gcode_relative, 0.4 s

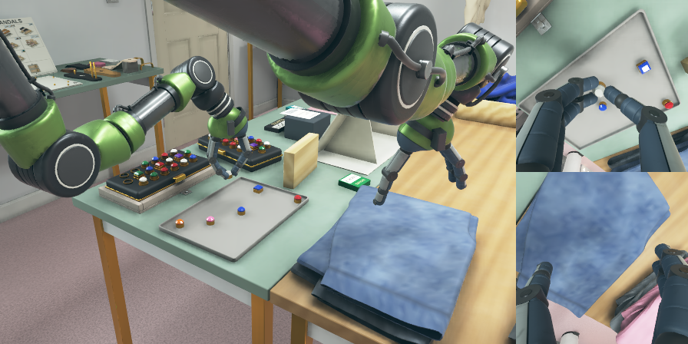R 722 -22 160, 18 6 -98, 91 -39 15, 126, tips 0 -75 146, 12 74 147, -12 74 147. L 578 382 82, 1 0 -100, 94 -34 1, 6, tips 0 11 145, 12 -13 147, -12 -12 146. Camera 108 -409 503, 52 74 -42, 82 -57 -1

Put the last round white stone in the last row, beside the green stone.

T1 G91 G1 X0.0 Y-0.1 Z0.0
T2 G91 G1 X-61.3 Y78.2 Z3.2 A0.0 B0.0 C0.0 S0.0
